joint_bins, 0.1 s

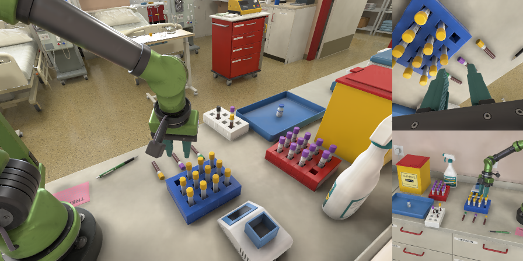R joints 12 2 5 127 3 58 -87, 313 15 140, 8 23 -97, -81 58 7, 32. Camera 184 -331 477, 37 70 -61, 86 -50 -5

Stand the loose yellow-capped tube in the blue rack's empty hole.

127 129 130 134 135 122 113 87
